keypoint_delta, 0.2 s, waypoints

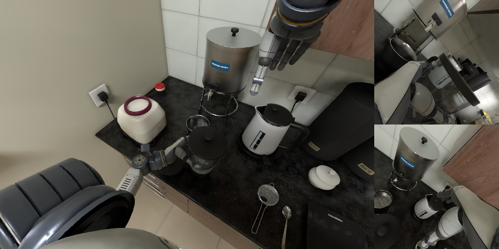R 164 181 291, 0 100 0, 53 0 85, 96, tips 15 -12 123, 21 106 124, 4 106 125, -13 107 122, -28 104 102. L 57 483 276, 96 1 -27, -27 -1 -96, 96, tips 14 12 122, 20 -115 118, 3 -114 121, -13 -111 119, -28 -108 99. Head 32 50. Camera 1494, 0 77 64, 100 0 0

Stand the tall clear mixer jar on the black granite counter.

R500500500 L496509501500498500500493500t502468503i501514505m502512502r500506502l501500500
